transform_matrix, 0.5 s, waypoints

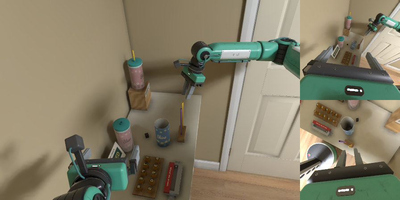R 557 -423 258, 26 23 -94, 67 -74 0, 26. L 626 106 487, 25 -86 -45, -96 -29 3, 110. Base. Camera 385 386 926, 31 -71 -64, -94 -32 -10
right matrix: 0.693 0.674 0.255 0.557 0.632 -0.739 0.233 -0.423 0.346 -0.001 -0.938 0.258; gripper: 0.026
left matrix: 0.158 -0.956 0.248 0.626 -0.419 -0.293 -0.860 0.106 0.894 0.032 -0.446 0.487; gripper: 0.110
base: 0.000 0.000 0.000

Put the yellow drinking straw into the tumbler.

right matrix: 0.693 0.674 0.256 0.568 0.632 -0.739 0.233 -0.412 0.346 0.000 -0.938 0.218
left matrix: 0.159 -0.956 0.248 0.626 -0.417 -0.293 -0.860 0.107 0.895 0.033 -0.445 0.487
